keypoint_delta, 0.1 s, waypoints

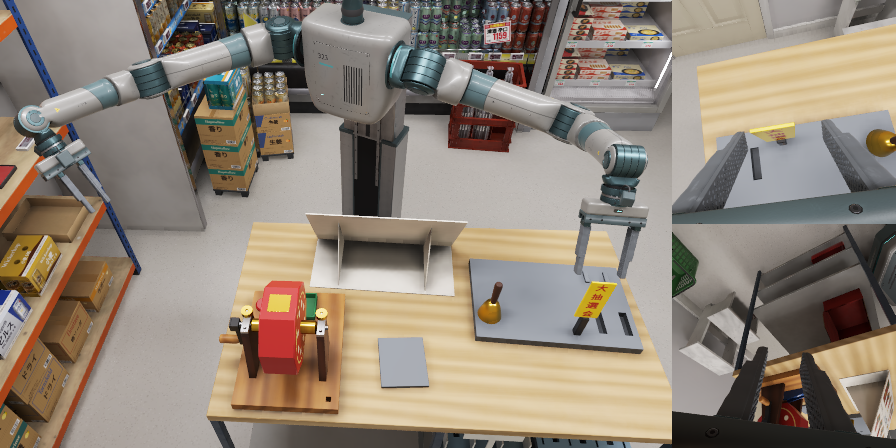R -676 952 1013, 47 82 -33, 63 -5 77, 38. L 589 955 754, -7 88 -47, -99 -1 13, 86. Base. Camera 1216, -2 72 69, 100 3 0

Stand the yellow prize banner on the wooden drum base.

R499500500500500501500501501 L511503498503501498503499502 B500500499
